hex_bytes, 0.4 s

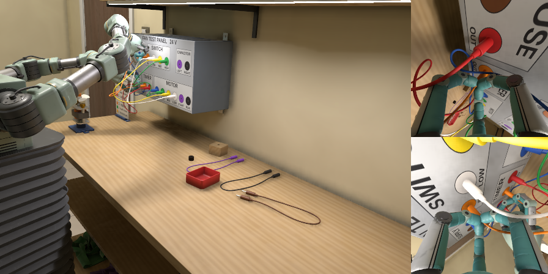R -288 174 1653, 28 57 77, -82 57 -12, 1, tips 0 -5 129, 8 5 133, -9 5 134. L -302 312 1684, 84 50 22, 18 -64 75, 2, tips 0 3 128, 9 -7 132, -10 -8 131. Base. Camera 533, 2 31 95, 100 -5 0

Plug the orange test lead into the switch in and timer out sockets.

7FF7A8845800800800FFF8008008008008008008008008007FB7FE7F7800800800FFF800800800800800800800800800800800800
